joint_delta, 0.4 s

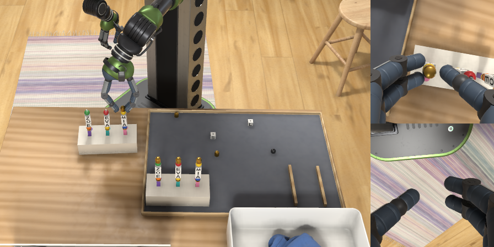R joints -20 -12 37 14 -63 10, 74 -199 641, 0 -1 -100, 100 0 0, 27, tips 0 -23 145, 12 22 147, -12 22 147. L joints 17 0 95 28 -58 104, 564 357 984, 28 31 -91, 74 -67 0, 16, tips 0 17 145, 12 -16 146, -12 -16 146. Torso joints 819. Base. Camera 1330 1181 2102, -54 -42 -73, -63 78 2

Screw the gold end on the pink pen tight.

R500500500500500500499t500500500i500500500m500500500 L499501498500501500490t500495500i500504500m500504500 B500500500
